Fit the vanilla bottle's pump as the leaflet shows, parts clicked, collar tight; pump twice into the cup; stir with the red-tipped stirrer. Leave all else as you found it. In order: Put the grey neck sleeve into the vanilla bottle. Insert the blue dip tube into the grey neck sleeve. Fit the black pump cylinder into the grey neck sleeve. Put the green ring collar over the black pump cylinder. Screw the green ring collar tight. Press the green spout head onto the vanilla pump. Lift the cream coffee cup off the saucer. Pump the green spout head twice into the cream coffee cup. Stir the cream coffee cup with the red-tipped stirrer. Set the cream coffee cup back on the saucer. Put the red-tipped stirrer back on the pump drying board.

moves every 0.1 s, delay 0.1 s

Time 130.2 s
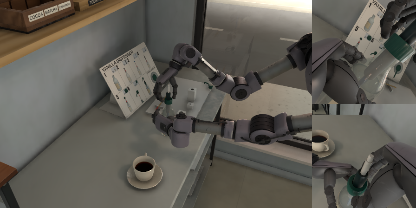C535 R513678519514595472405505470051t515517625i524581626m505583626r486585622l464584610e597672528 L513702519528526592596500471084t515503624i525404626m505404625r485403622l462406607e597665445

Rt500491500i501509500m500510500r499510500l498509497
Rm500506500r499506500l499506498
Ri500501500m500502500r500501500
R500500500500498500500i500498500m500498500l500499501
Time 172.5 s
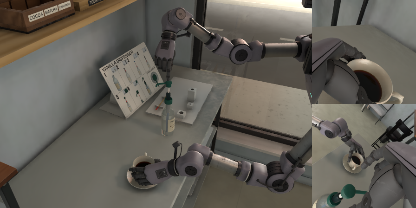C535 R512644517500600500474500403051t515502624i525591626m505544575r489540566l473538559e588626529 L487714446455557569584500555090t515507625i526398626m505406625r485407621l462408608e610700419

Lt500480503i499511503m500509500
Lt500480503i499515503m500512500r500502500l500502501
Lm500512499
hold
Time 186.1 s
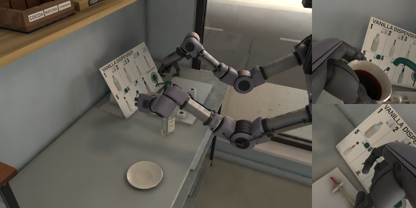C535 R516681570501600500401501517020t515523609i523571610m505544574r489540566l473538559e604670539 L493677513524554580596501471089t514507625i525400626m505406626r485409621l463410609e582676450

R501528524500519501500 Li502509502m498512499
R501530524501519501500 Li502510502m498512499
R501532524501520500500 Li502510502m498513499
R501533523501519500500 Li502510502m498513499
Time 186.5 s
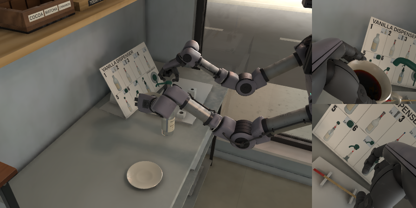C535 R517693580500600500410500544020t515523609i523571610m505544574r489540566l473538559e608674540 L494677513524554580596501471087t514505625i525401626m505406626r485409621l463410609e582676450

R501535525501519500500 Li502509502m498513499
R501536525501519500500 Li502509502m498512499
R501536525500520500500 Li502510502m498512499
R501534523500519501500 Li502510502m498512499
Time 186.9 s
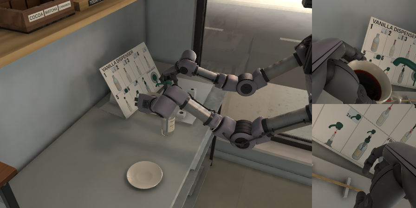C535 R518708591501600500426501567020t515523609i523571610m505544574r489540566l473538559e609675543 L494677513524554580596501471087t514505625i525400626m505406626r485409621l463410609e582676450

R501524516501513501500 Li502510502m498512499
Li502509502m498512499
R499501500500501500500 Lt502484503i502509502m498512499
Li502510502m498512499
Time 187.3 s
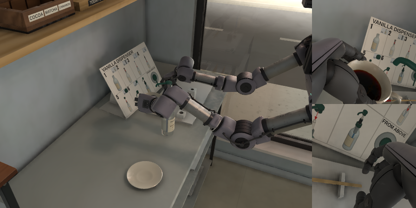C535 R518714595500600500434500575020t515523609i523571610m505544574r489540566l473538559e609674545 L494677513524554580596501471087t514505625i525400626m505406626r485409621l463410609e582676450

Li502510502m498512499
Lt502483503i502510502m498512499
Li502509501m498512499
Li502509502m498512499
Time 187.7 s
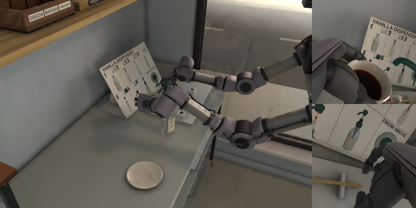C535 R518714595500600500434500575020t515523609i523571610m505544574r489540566l473538559e609674545 L494677513524554580596501471087t515505625i525401626m505406626r485409621l463410609e582676450

Li503509502m498512499
Li503509502m498513499
Li503510502m498513499
Li503510502m498513499
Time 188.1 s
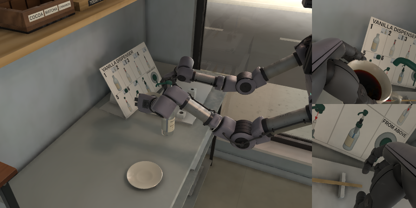C535 R518714595500600500434500575020t515523609i523571610m505544574r489540566l473538559e609674545 L493677513524554580596501471086t515505625i525401626m505406626r485409621l463410609e582676450

Li503509502m498512499
Lt501485503i503509502m498512499
Li503510502m498513499
Li503510502m498512499
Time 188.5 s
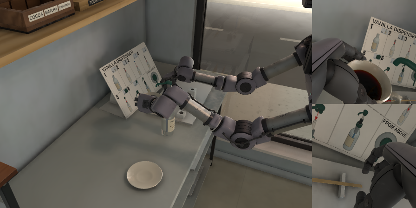C535 R518714595500600500434500575020t515523609i523571610m505544574r489540566l473538559e609674545 L493677513524554580596501471089t515507625i525400626m505406626r485409621l463410609e582676450

Lt501483503i503509502m498512499
Li503509502m498512499
Li503509502m498512499
Li503510502m498513499
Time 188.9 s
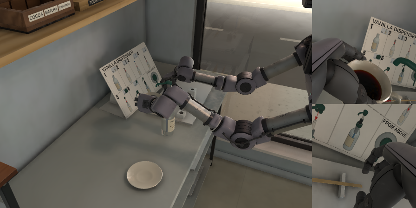C535 R518714595500600500434500575020t515523609i523571610m505544574r489540566l473538559e609674545 L493677513524554580596501471086t515505625i525400626m505406626r485409621l463410609e582676450

Li503510502m498513499
Li503510502m498513499
Li503509502m498512499
Li503509502m498512499
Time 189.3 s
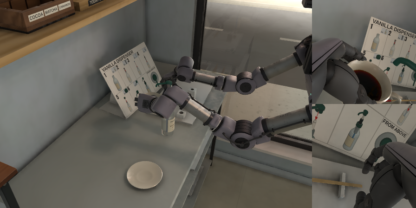C535 R518714595500600500434500575020t515523609i523571610m505544574r489540566l473538559e609674545 L493677513524554580596501471086t514505625i525401626m505406626r485409621l463410609e582676450

Li503509502m498512499
Li503510502m498512499
Li503510502m498512499
Li503509502m498512499
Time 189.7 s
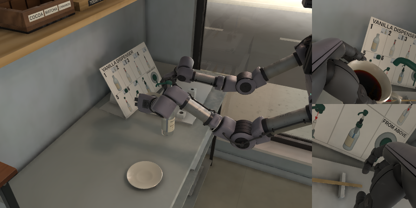C535 R518714595500600500434500575020t515523609i523571610m505544574r489540566l473538559e609674545 L493677513524554580596501471086t514505625i525401626m505406626r485409621l463410609e582676450

Li503509501m498512499
Li503509501m498512499
Li503509502m498512499
Lt501484503i503508502m498512499
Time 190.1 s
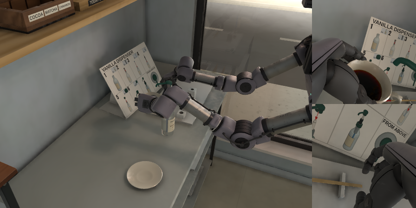C535 R518714595500600500434500575020t515523609i523571610m505544574r489540566l473538559e609674545 L493677513524554580596501471086t514505625i525401626m505406626r485409621l463410609e582676450

Li503509502m498512499
Li503509502m498512499
Lt501483503i503509502m498512499
Li503509502m498512499
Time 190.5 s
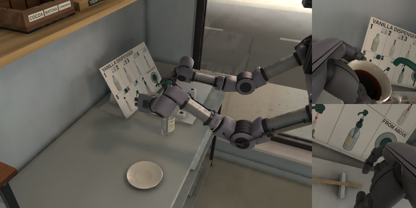C535 R518714595500600500434500575020t515523609i523571610m505544574r489540566l473538559e609674545 L493677513524554580596501471088t514506625i525400626m505406626r485409621l463410609e582676450

Li503510502m498513499
Li503510502m498513499
Li503510502m498513499
Li503509502m498513499
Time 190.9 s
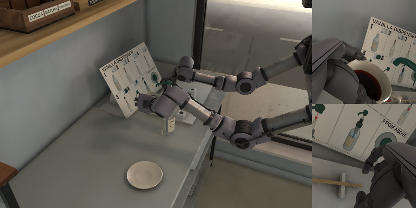C535 R518714595500600500434500575020t515523609i523571610m505544574r489540566l473538559e609674545 L493677513524554580596501471087t514505625i525401626m505406626r485409621l463410609e582676450

Lt502484503i503509502m498513499
Li503509502m498513499
Lt502484503i503510502m498513499
Li503510502m498513499
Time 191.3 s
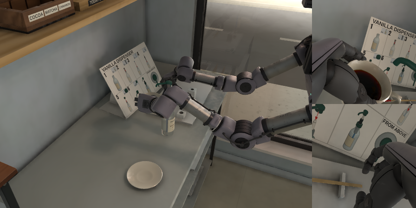C535 R518714595500600500434500575020t515523609i523571610m505544574r489540566l473538559e609674545 L493677513524554580596501471089t514506625i525400626m505406626r485409621l463410609e582676450

Li503510502m498513499
Li503509501m498512499
Li503509502m498512499
Li503509502m498513499
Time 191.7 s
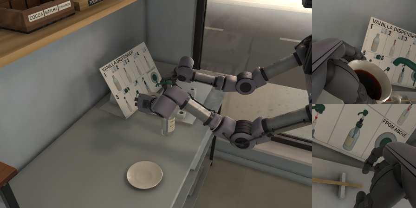C535 R518714595500600500434500575020t515523609i523571610m505544574r489540566l473538559e609674545 L493677513524554580596501471088t514506625i525401626m505405626r485409621l463410609e582676450

Li503509502m498513499
Li503509502m498513499
Li503509502m498513499
Li503509502m498513499
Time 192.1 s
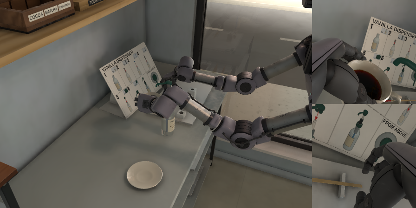C535 R518714595500600500434500575020t515523609i523571610m505544574r489540566l473538559e609674545 L493677513524554580596501471088t514506625i525400626m505405626r485409621l463410609e582676450

Li503510502m498513499
Li503510502m498513499
Li503510502m498513499
Li504509502m498513499
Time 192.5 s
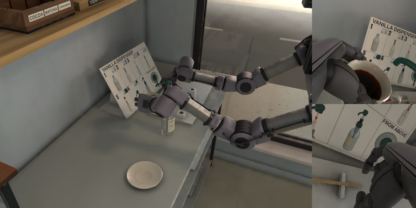C535 R518714595500600500434500575020t515523609i523571610m505544574r489540566l473538559e609674545 L493677513524554580596501471088t514506625i525400626m505405626r485409621l463410609e582676450

Li504509502m498513499
Li504509502m498513499
Li504510502m498513499
Li504510502m498513499
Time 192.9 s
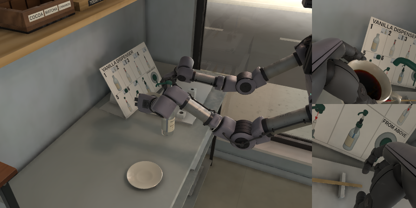C535 R518714595500600500434500575020t515523609i523571610m505544574r489540566l473538559e609674545 L493677513524554580596501471088t515506625i525400626m505405626r485409621l463410609e582676450

Li504510502m498513499
Li504509502m498513499
Li504509502m498513499
Li504509502m498513499
